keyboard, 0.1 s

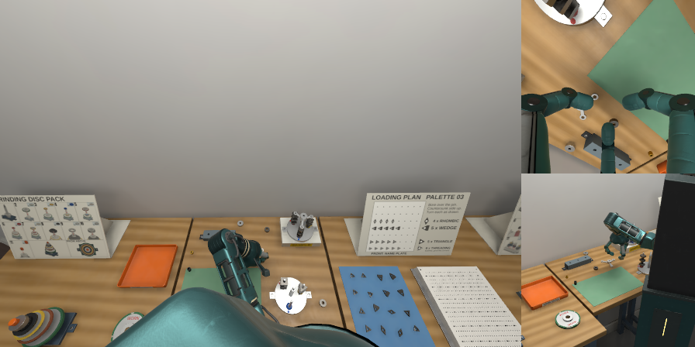R -44 786 264, 1 100 -1, -97 0 -23, 42, tips 0 -30 136, 25 14 136, -25 15 136. Base. Head 50 46. Camera 1729, 0 72 69, 100 0 0

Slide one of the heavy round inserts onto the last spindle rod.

> a16 f9 w14 e1
